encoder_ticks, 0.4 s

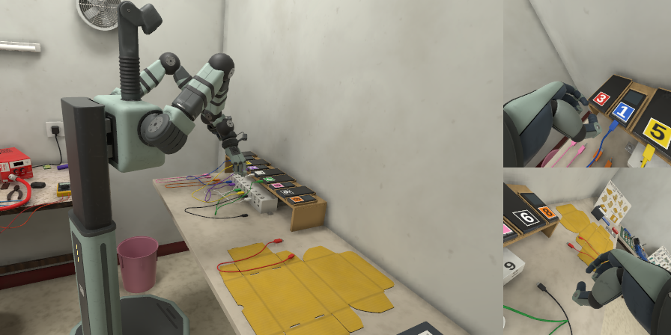R joints 138 -1 36 122 64 -32 110, 386 -214 183, 11 -4 -99, -27 -96 1, 11, tips 14 23 91, 14 57 92, 6 36 62, -8 34 55. L joints 134 -2 27 105 43 11 70, 592 135 202, 41 -28 -87, -58 -82 0, 11, tips 14 -23 90, 15 -56 92, 5 -36 62, -8 -34 55. Torso joints 753. Base. Camera -411 -1117 647, 65 68 -33, 74 -67 8
3620,2035,2455,3433,2777,1680,3298,11,14,23,91,14,57,92,6,36,62,-8,34,55,3573,2027,2353,3238,2537,2168,2849,11,14,-23,90,15,-56,92,5,-36,62,-8,-34,55,753,0,0,2048

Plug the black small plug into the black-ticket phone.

3478,2006,2407,3387,2742,1782,3352,11,14,22,91,14,56,92,6,36,62,-8,34,55,3573,2027,2353,3238,2537,2168,2849,11,14,-23,90,15,-56,92,5,-37,63,-8,-34,55,753,0,0,2048
